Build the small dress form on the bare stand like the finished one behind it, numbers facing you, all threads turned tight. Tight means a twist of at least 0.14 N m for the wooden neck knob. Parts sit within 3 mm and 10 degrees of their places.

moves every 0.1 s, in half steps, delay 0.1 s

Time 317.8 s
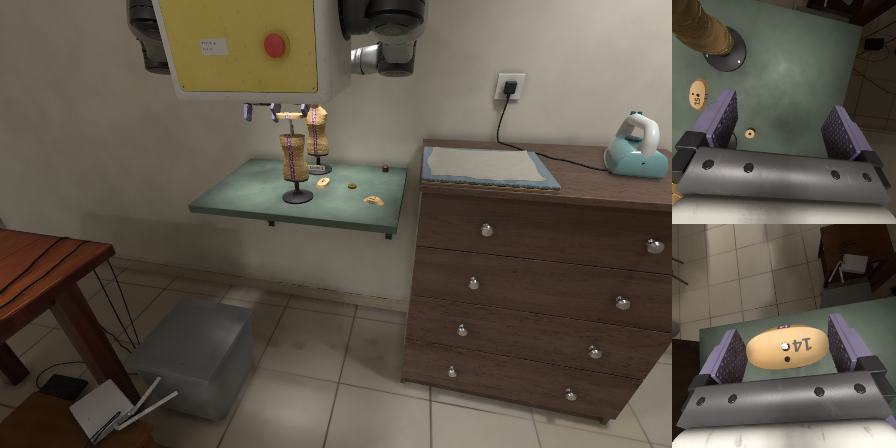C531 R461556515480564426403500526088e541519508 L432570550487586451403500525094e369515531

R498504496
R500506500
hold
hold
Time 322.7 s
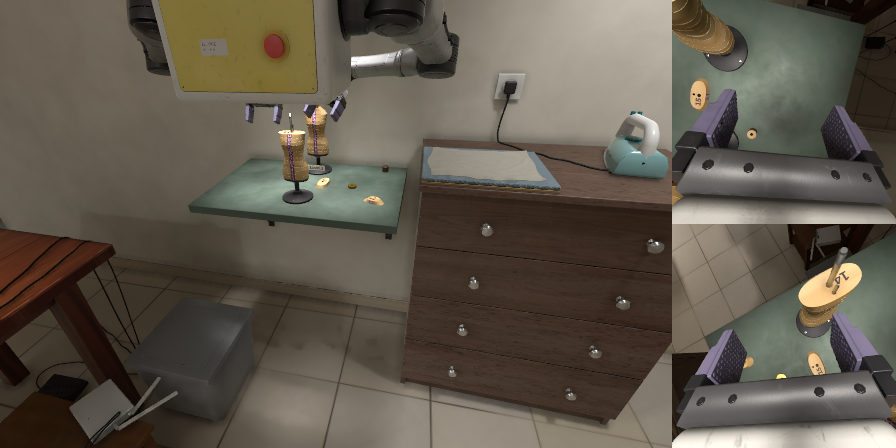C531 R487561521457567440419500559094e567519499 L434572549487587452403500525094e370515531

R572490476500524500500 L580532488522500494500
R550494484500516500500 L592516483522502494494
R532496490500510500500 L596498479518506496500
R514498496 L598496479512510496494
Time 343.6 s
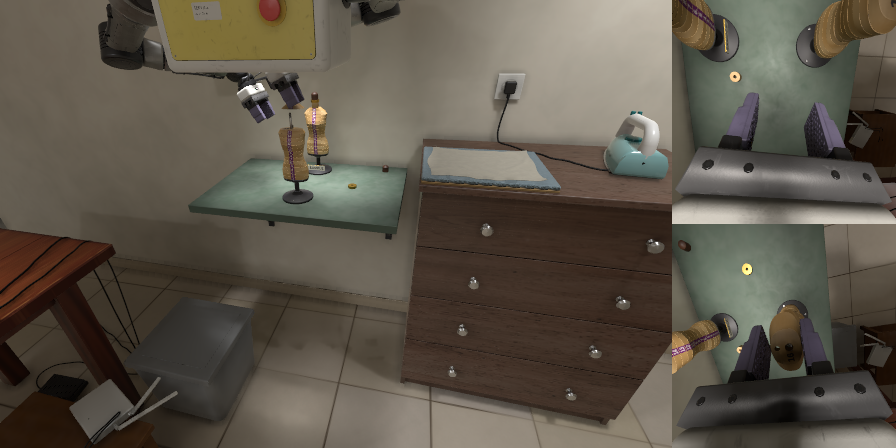C531 R467550516541591489474500404035e527486514 L437568550545587483464500407052e349508515

hold
hold
R500500500
hold
R500500502494500504500
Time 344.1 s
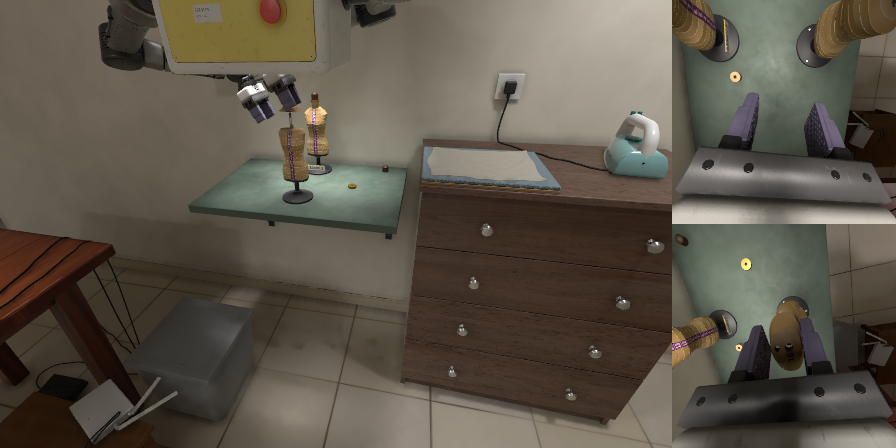C531 R466552516541591489474500404035e525487514 L437568550545587483464500407052e349508515

R500502504490498506500
R500508502492498504500
R498512500
R500514500
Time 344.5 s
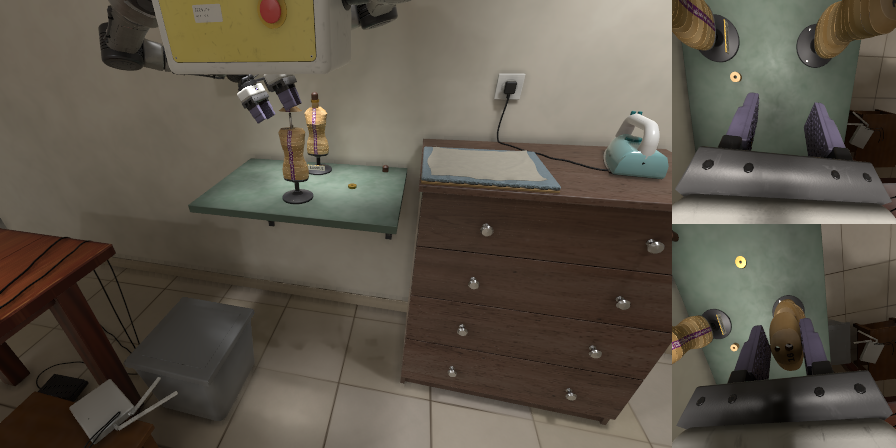C531 R466553517538591485474495403035e526489514 L437568550546587483464500407052e349508515

R500512500
hold
R500502500
hold
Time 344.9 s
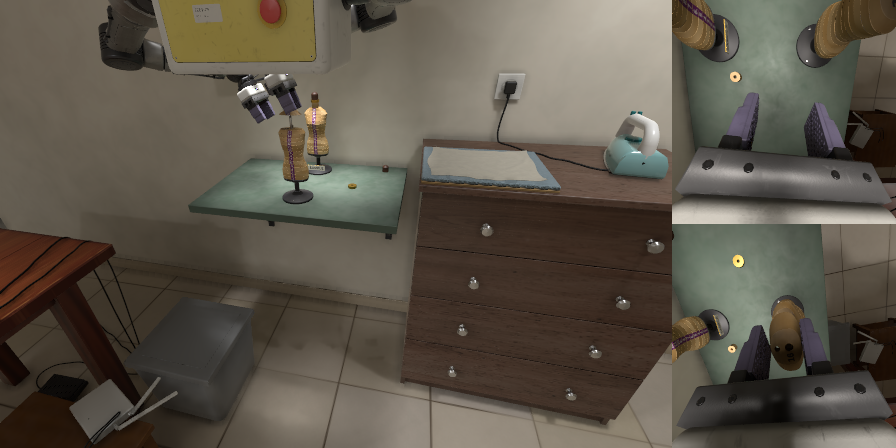C531 R465555517538591485474495403035e526490514 L437568550545587483464500407052e349508515

hold
R500502500
R500504500
R500508500
R500510498
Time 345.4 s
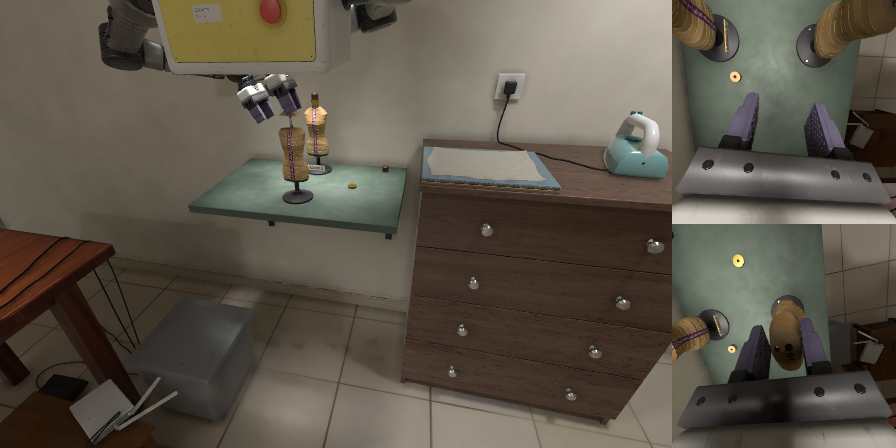C531 R466556517538591485474495403035e526490514 L437568550545587483464500407052e349508515

R500510498
R500510500
hold
hold
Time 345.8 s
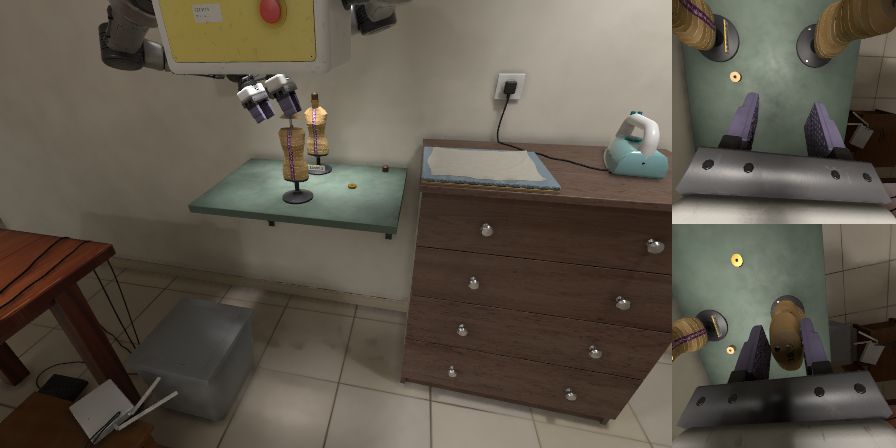C531 R466557517538591485475495403035e526492514 L437568550545587483464500407052e349508515

R500500502
R498498502
hold
R500500500
R502502500
hold
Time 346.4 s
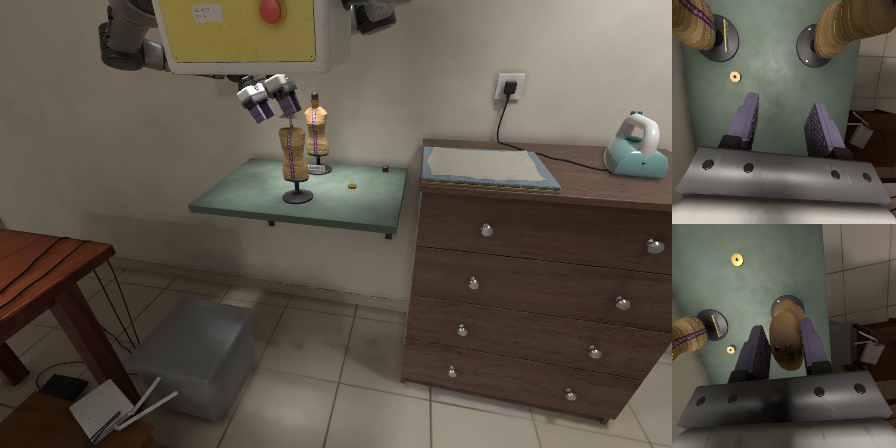C531 R465557517538591485474495403035e525492514 L437568550545587483464500407052e349508515

R500502498
hold
R500502500
hold
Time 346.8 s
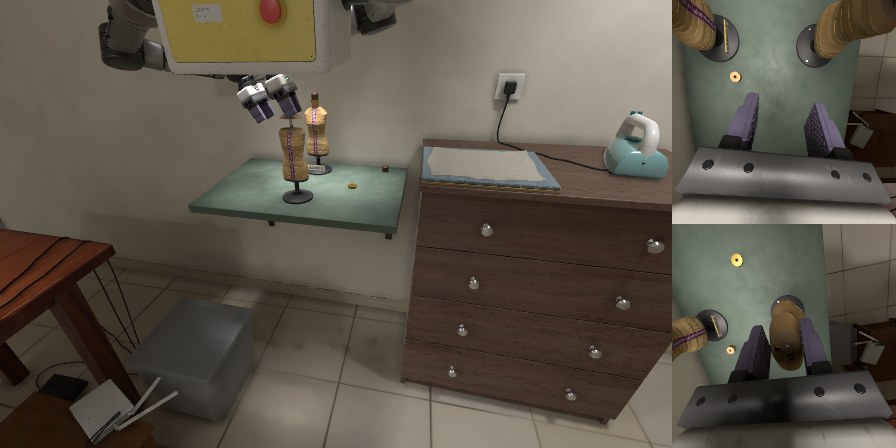C531 R465558517538591485474495403035e526492514 L437568550545587483464500407052e349508515

hold
hold
R500518500
R500538500
R500540498
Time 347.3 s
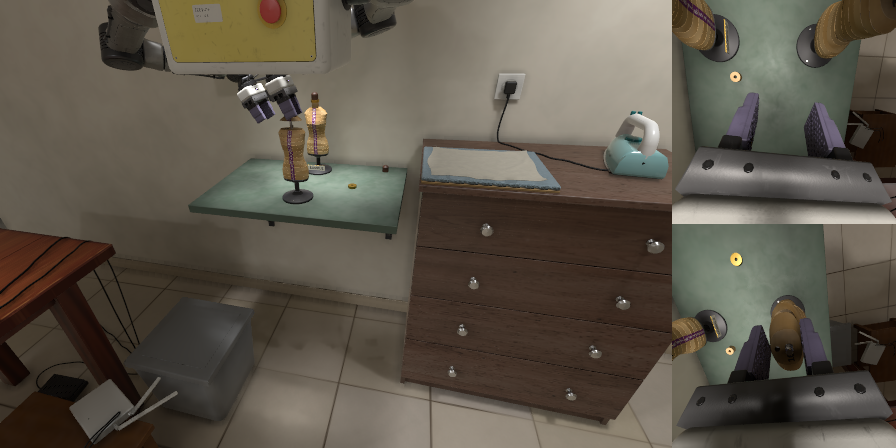C531 R465560517538591485474495403035e525493514 L437568550545587483464500407052e349508515

R500530498500500500512
R500516500
hold
hold
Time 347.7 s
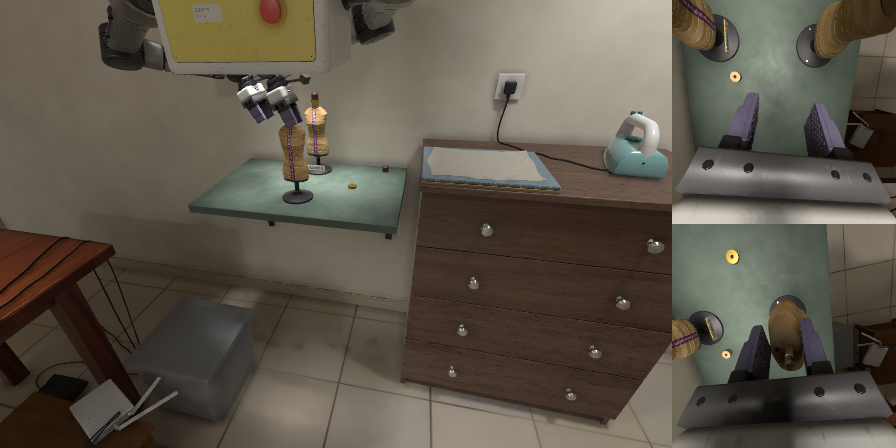C531 R465566517538591485474495403035e524497513 L437568550545587483464500407052e349508515

hold
hold
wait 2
R484480504504496500500 L506520510498494498497
R468458506508490502500 L512542524498486494500
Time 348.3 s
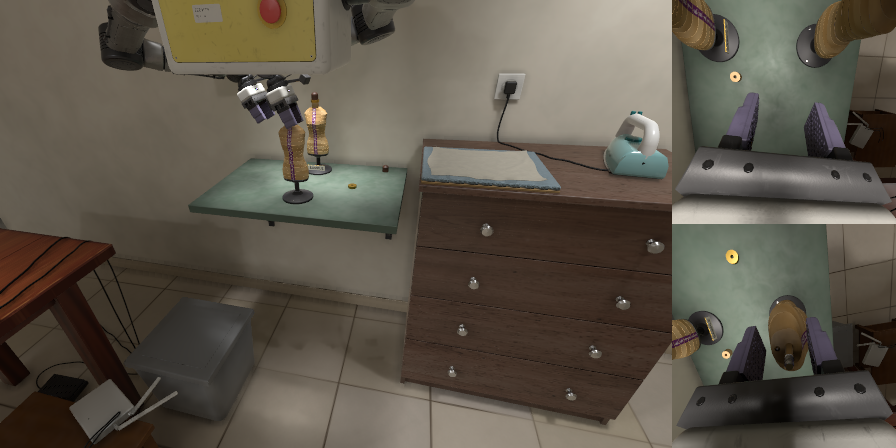C531 R465566517538591485474495403047e524497513 L437568550545587483464500407052e349508515

R468440504508480506500 L520556536498478490500
R480432498508472508500e496446508 L528562546498472488500
R498436494504468512500 L542560550498468488500
R512446494500466514500 L550556550500468486497
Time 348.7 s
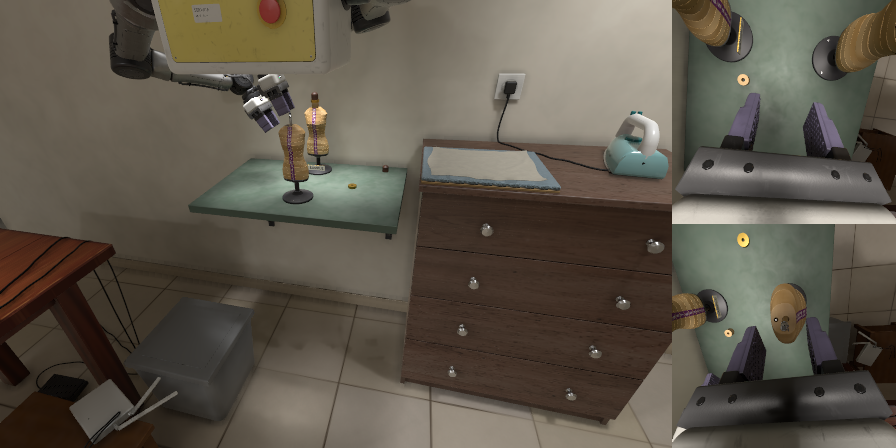C531 R460554517536593496488500401047e522489514 L441580558553584488478500402049e355515516

R526458492500466516500 L546560546500468486500
R534466488498466516500 L538568540500466486497
R546480484496466514500 L528578536502466486500
R558494484496464512500 L522582534502468486497
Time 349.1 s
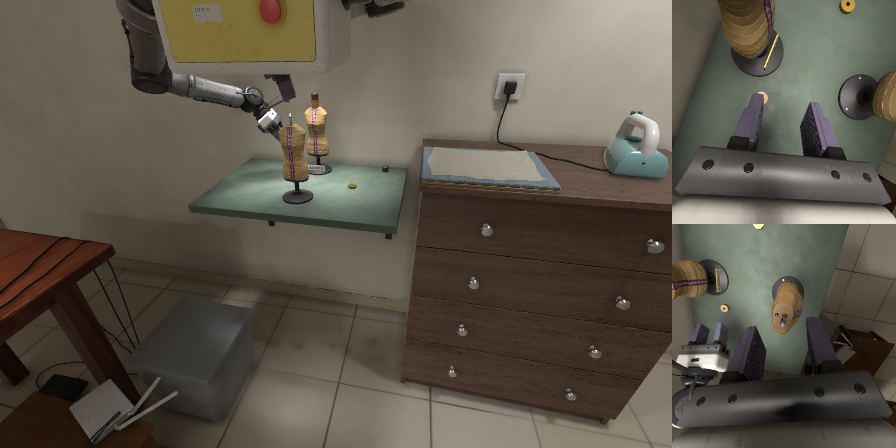C531 R464544515525597504514500401047e533482514 L451593567563578501502500400043e365526517

R568514488498464510500 L518574530502472488500
R574530496498464506500 L516562526504478492500
R570542504498464500500 L510546518504484494500
R560548514500462498500e552508482 L504530510502490496500
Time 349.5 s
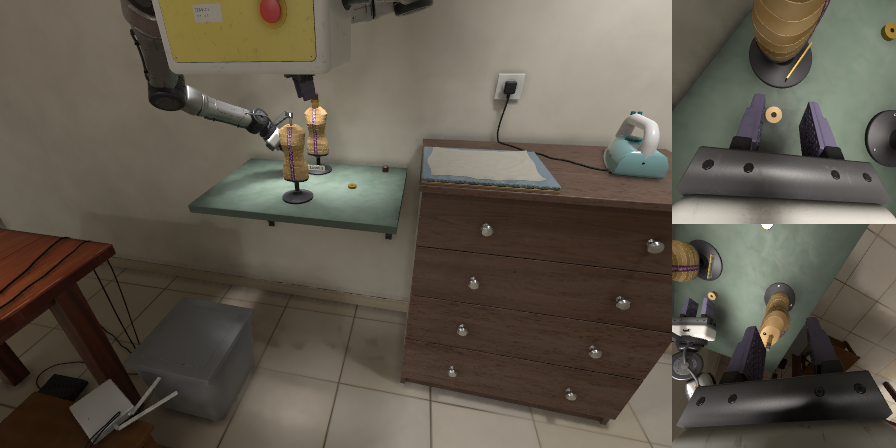C531 R479546513516598508540500409047e551482511 L455609574568572516522500403040e375537514

R550550522502462496500e538504486 L500514504
R544548528504464494500 L500504502
R538548532506464494500
R534548534508464494500
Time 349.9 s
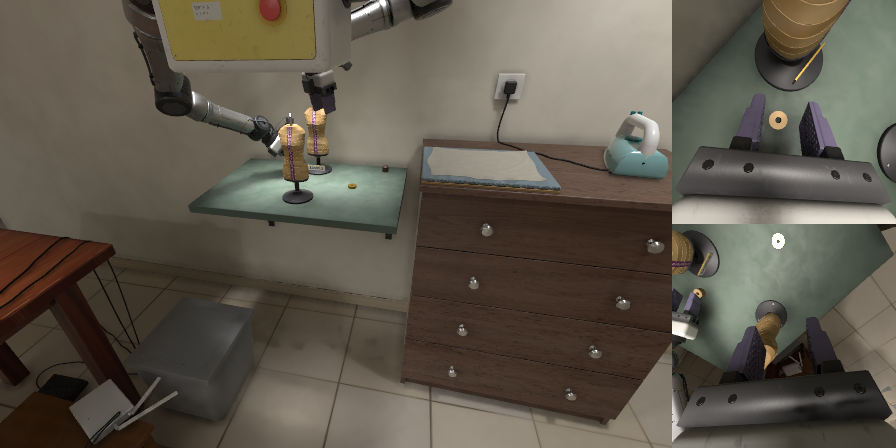C531 R490557517516598513564500424047e560484508 L456613575568570519527500404040e378539512

R534550536510464492500
R532552538512466492500
R528550534512472492500
R524544528512478492500
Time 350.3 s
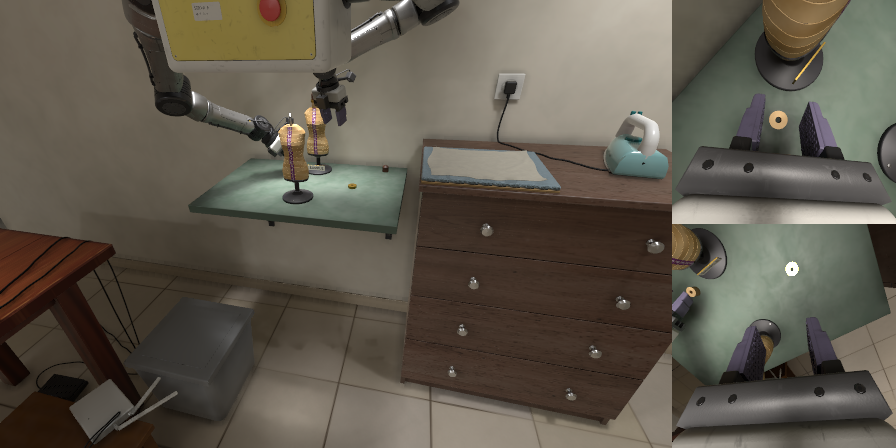C531 R498568525516596524583500444047e563486506 L455613575568570519527500404040e378539513

R516532520510484494500
R510520514506490498500
R506510508
R502504502502500500500
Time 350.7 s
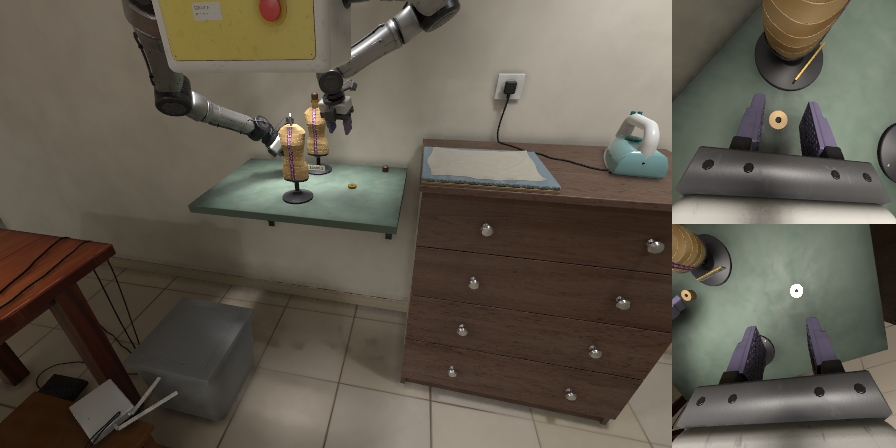C531 R502575530517593533589500455047e563489505 L455613575568571519527500404040e378539513

hold
hold
L504520502
L508540506500500500495
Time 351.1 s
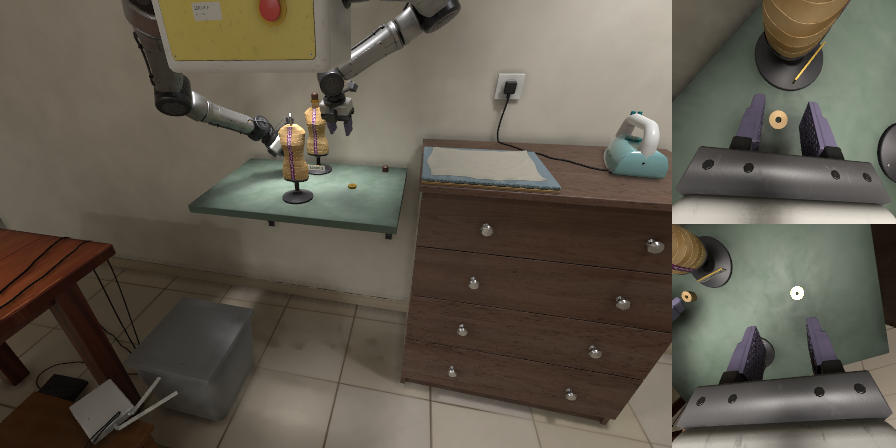C531 R502576530517593534589500455047e563490505 L455613575568571519527500404040e378539513

L510550502
L504548500
L498536500
L498524500
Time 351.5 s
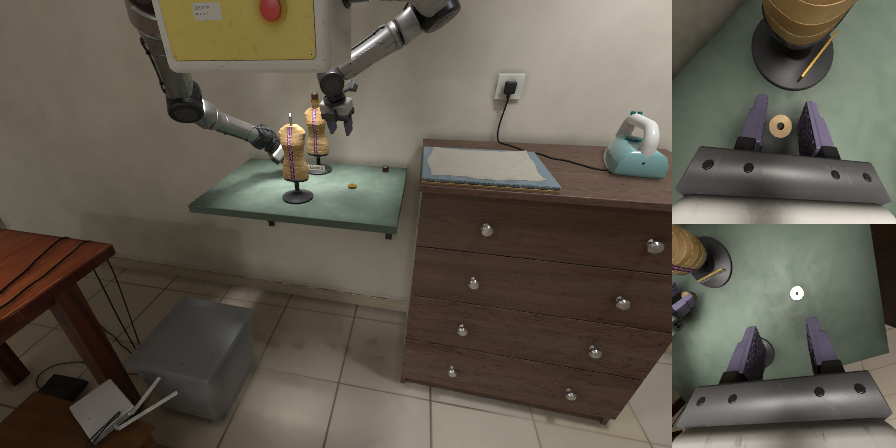C531 R502576530517593534589500455047e563490505 L457622576568570519526500404035e387545511

L500512500
hold
hold
L498500500500500500494
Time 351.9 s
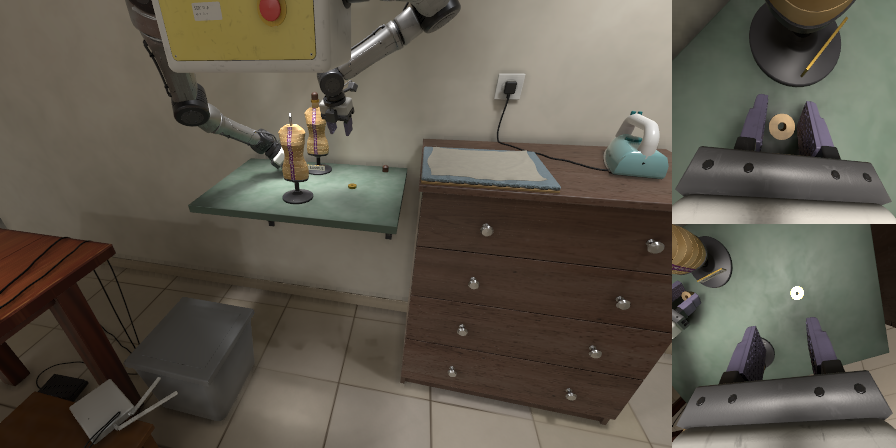C531 R502576530517593534589500455047e563490505 L457626576568570519527500404035e389546510

hold
hold
hold
hold
L500500502500500500494
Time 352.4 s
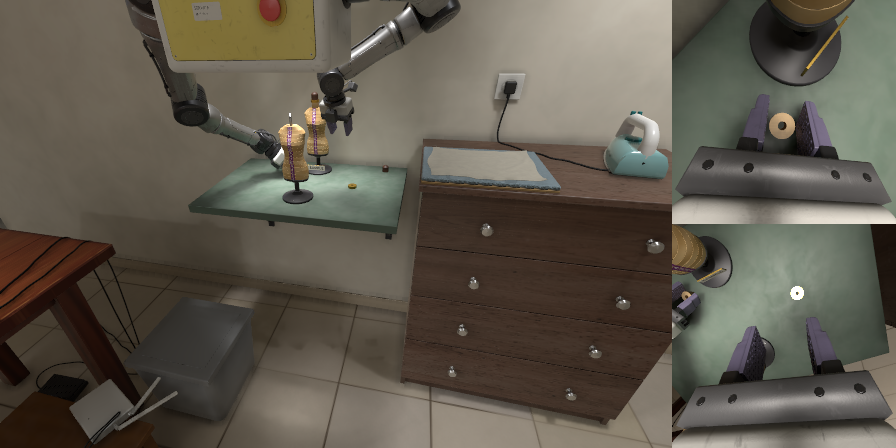C531 R502576530517593534589500455047e563490505 L457626575568570519526500404029e389546510

hold
L500500500500500500494
hold
L500500500500500500494
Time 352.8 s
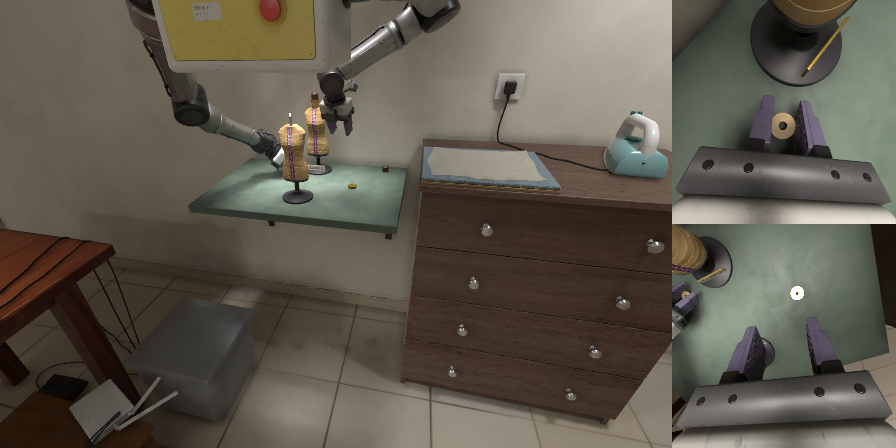C531 R502576530517593534589500455047e563490505 L457626576568570519526500404024e390546510

hold
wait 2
L500476496500502500500
L500452490500506500500
L500432476500514502500
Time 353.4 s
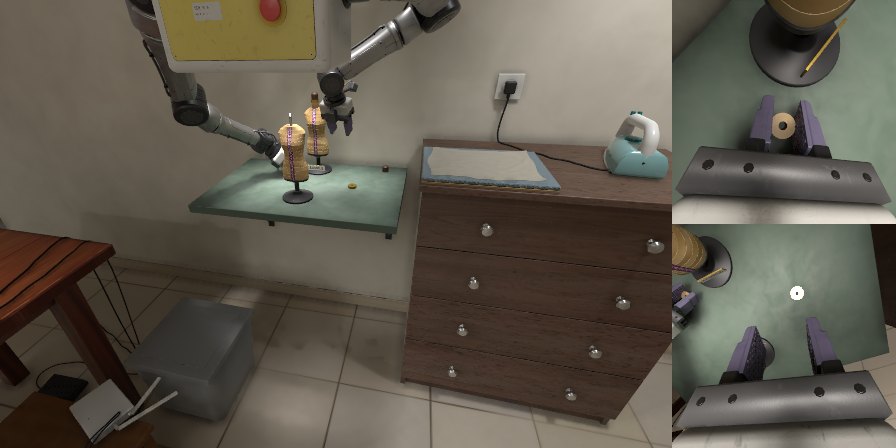C531 R502576530517593534589500455047e563490505 L457624575569570519526500403024e388546510

L504420458500520502500
L508414448498520500500
L508412442498520500500
L508412442500518500500
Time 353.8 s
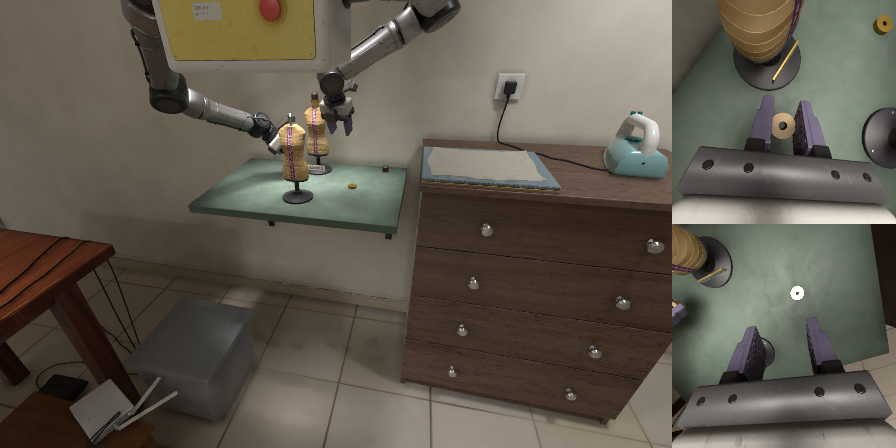C531 R502576530517593534589500455047e563490505 L457607568569571511515501401024e373536513

L508412442500516500500
L508412444498514500500e456450508
L506412446498514500500
L504410448500516500500
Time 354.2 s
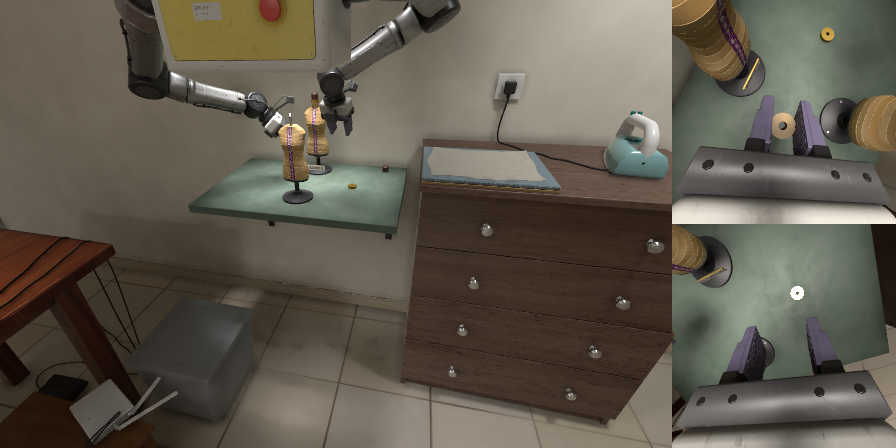C531 R502576530517593534589500455047e563490505 L459588555570572503503501400024e362526514

L502410446500516500500
L498410448498514500500
L496410448498514498500
L498412444500516498500
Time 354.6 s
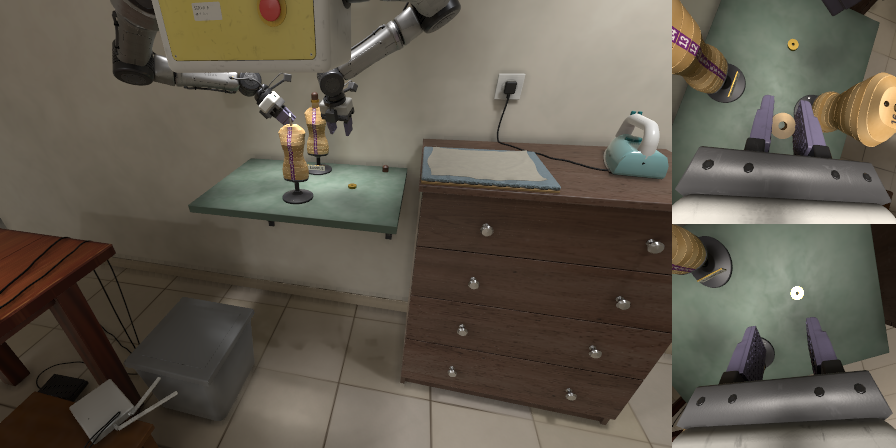C531 R502576530517593534589500455047e563490505 L459569544569572495492500400024e354517514

L502416438500516498500
L512432430498514498500
L522450426498514498500
L528476430500510498500
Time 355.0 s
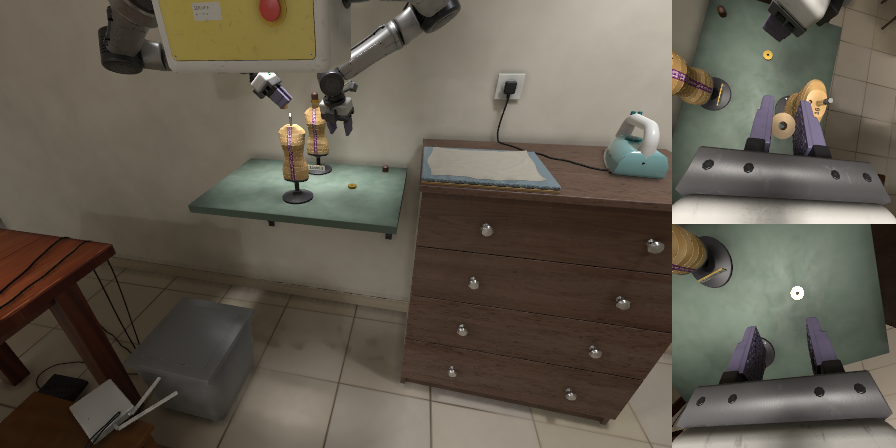C531 R502576530517593534589500455047e563490505 L459551530569571487482500402024e349510513

L528500442500508500500
L522514460
L514514476
L506508490500502498500
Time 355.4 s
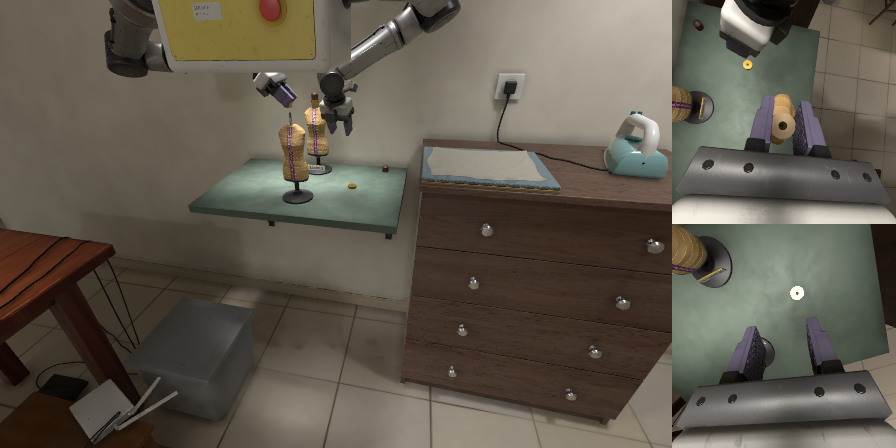C531 R502576530517593534589500455047e563490505 L465549517568571483476500403024e352513515

hold
hold
hold
L498504500e502492504
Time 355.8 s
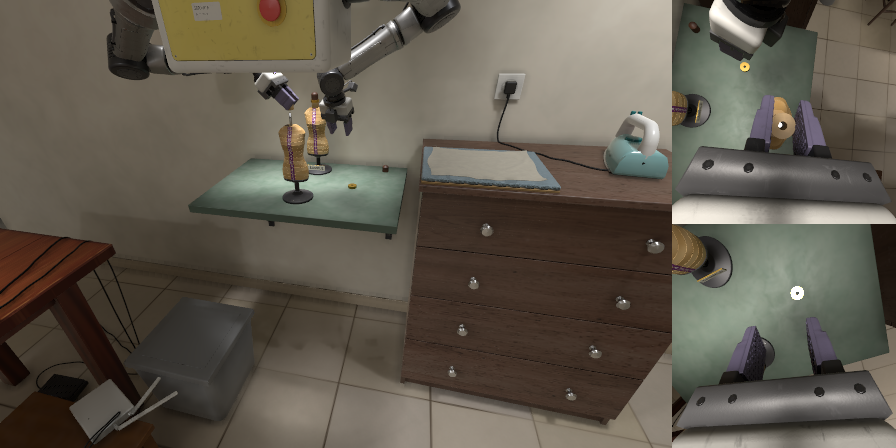C531 R502576530517593534589500455047e563490505 L465550516569570482475501403024e352514514

L498508500e500496502
L498512502
L500514500
L500514500
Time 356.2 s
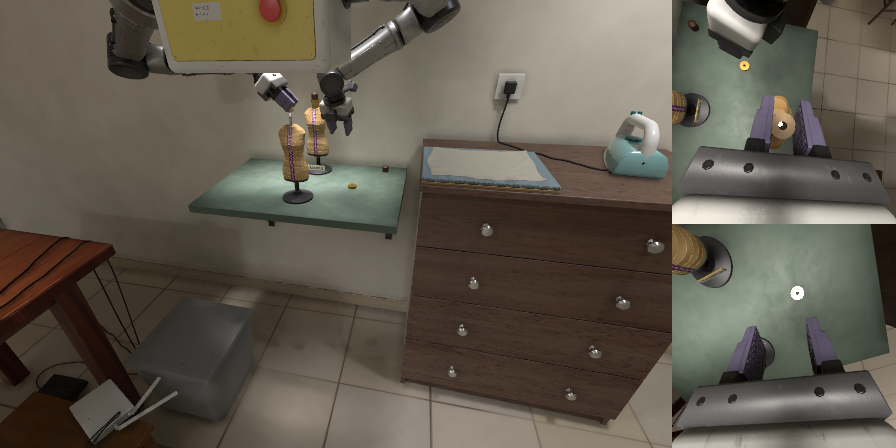C531 R502576530517593534589500455047e563490505 L465552516569570482475501403024e352514515

L500512500
L500508500
hold
hold
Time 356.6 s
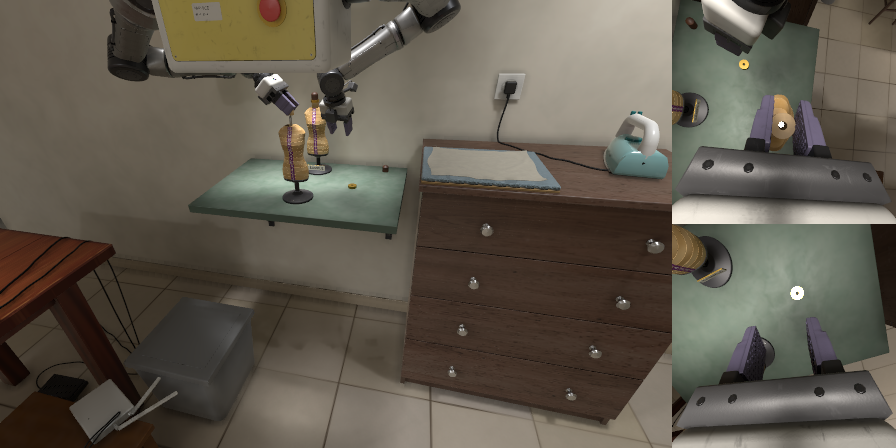C531 R502576530517593534589500455047e563490505 L465554516569570482475500403024e352515514

hold
L500502500
L500506500
L500514500
L500516500
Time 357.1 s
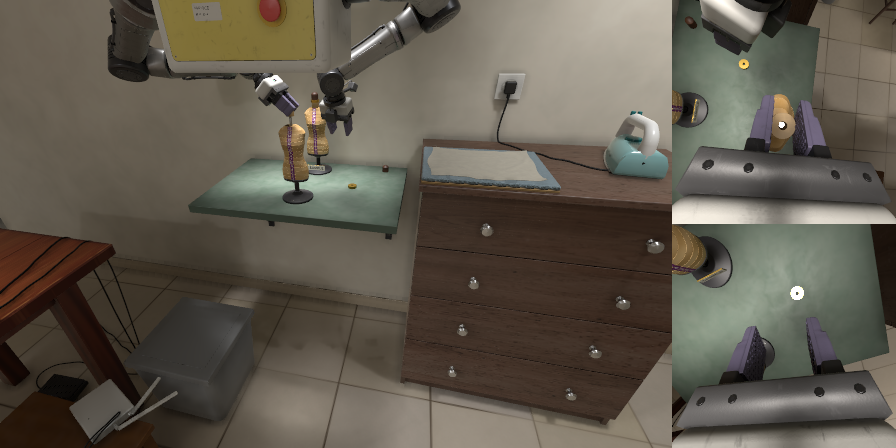C531 R502576530517593534589500455047e563490505 L465556516569570482475501403024e352515514

L500510500
L500504500
hold
hold
L500512500
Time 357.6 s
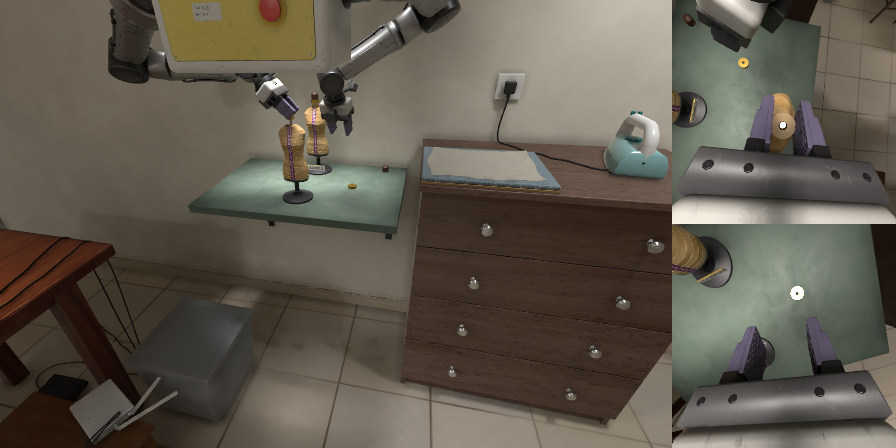C531 R502576530517593534589500455047e563490505 L465558516569570482475501403024e353516513

L500524500
L500526498
L500520500500500502511
L500510500
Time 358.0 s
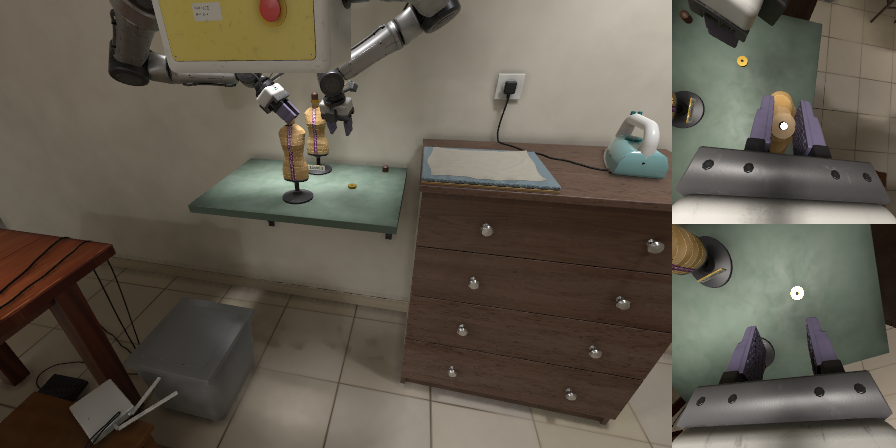C531 R502576530517593534589500455047e563490505 L465561516569570482475501403023e353518513

hold
hold
hold
hold
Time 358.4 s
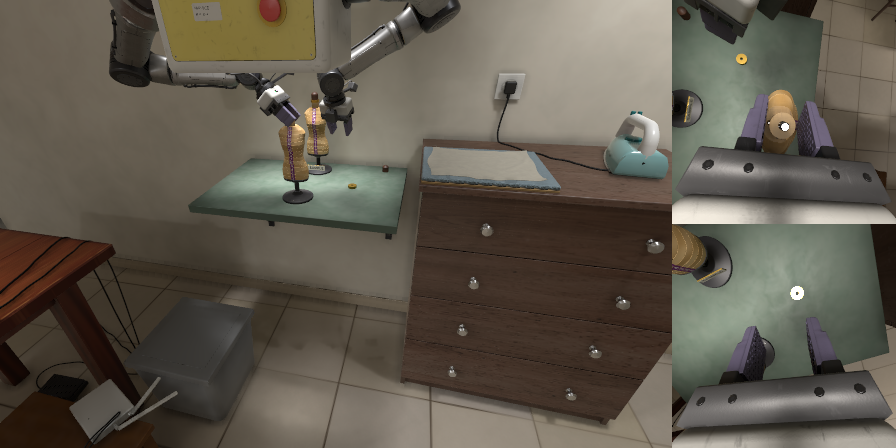C531 R502576530517593534589500455047e563490505 L465563516568571482475500403035e353519513

R504520504504498498500 L484482504
R510542508510496496500 L462466508
R518562512512490494500 L436464512
R528572518512484494500e514558480 L422472514500500498500
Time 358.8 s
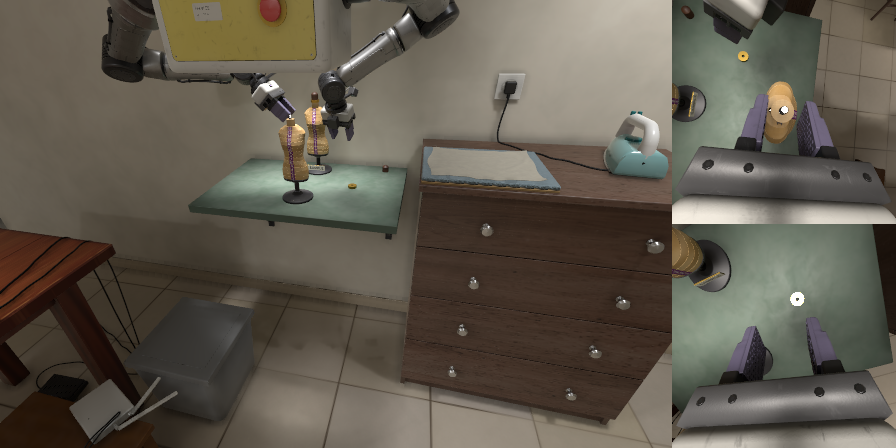C531 R503582531518591538590500457047e562493505 L460558517568571482475500403035e350515512

R532580518516482494500e524582464 L424490512
R530584516524484492500e518588460 L434508510500502498500
R522576512528486492500e504582464 L450514506
R512564510528490492500e500580462 L468512504
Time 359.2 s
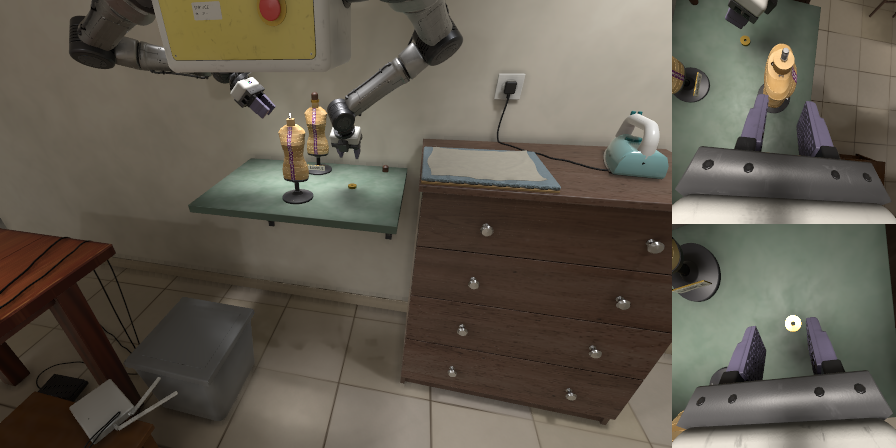C531 R510599535517583553595500469047e565508499 L444557520569570482474501403035e338505503

R508554508524492494500e496568466 L486506502
R506544504520494494500e494556468
R504532504514496496500e496544474
R502524502508498498500e498532478
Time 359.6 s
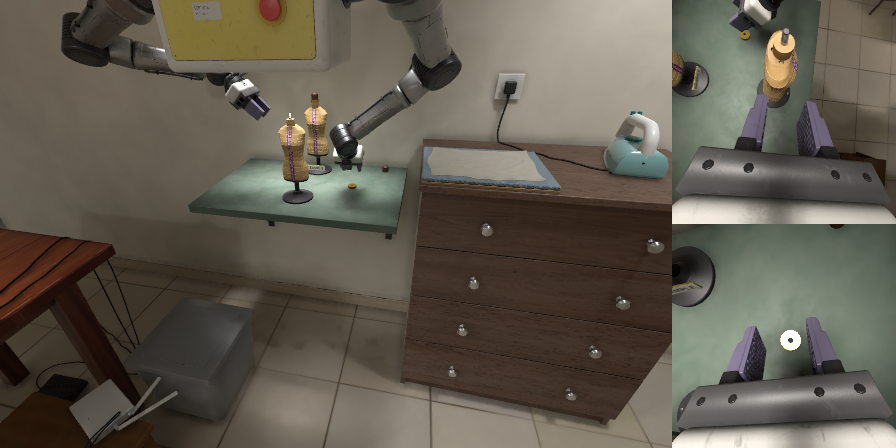C531 R511610536518573566597500474047e564523492 L441558520569570482474501403035e336503501

R502512500
hold
hold
hold
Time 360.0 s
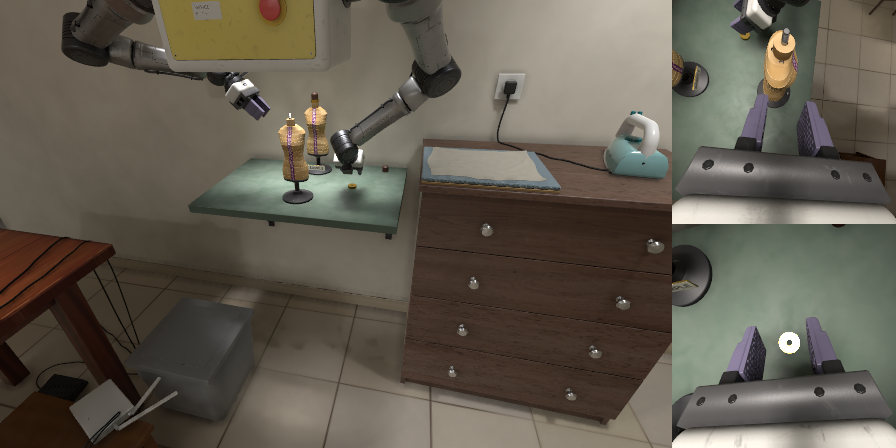C531 R512613536518571568597500475047e564527489 L441558520569570482474501403035e336503501

R500520506
R502540512500500500494
R500550508
R500548500
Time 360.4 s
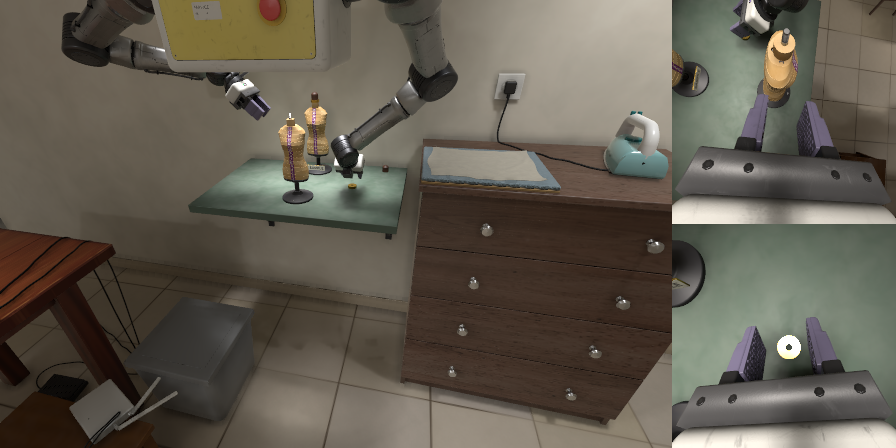C531 R512618538518571568597500475047e562529488 L441558520569570482474501403035e336503501

R500538498
R500524500
R500512500
hold
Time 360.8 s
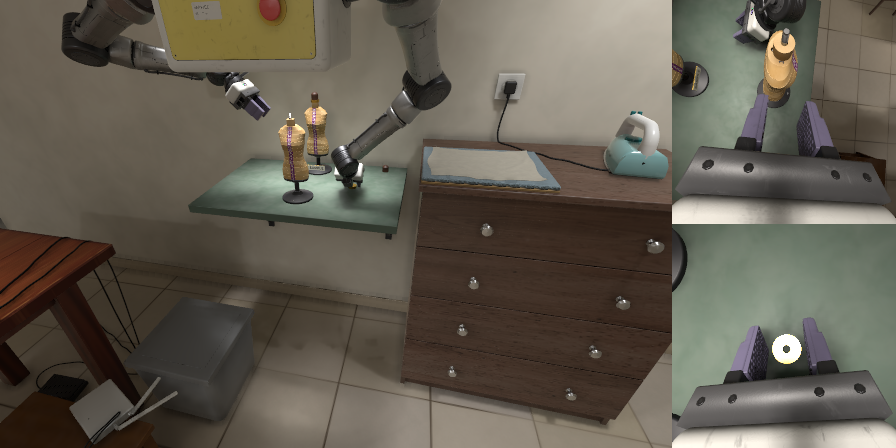C531 R512626538518571568597500475041e558534487 L441558520569570482474501403035e336503501

hold
R500498502500500500494
hold
R500500500
hold
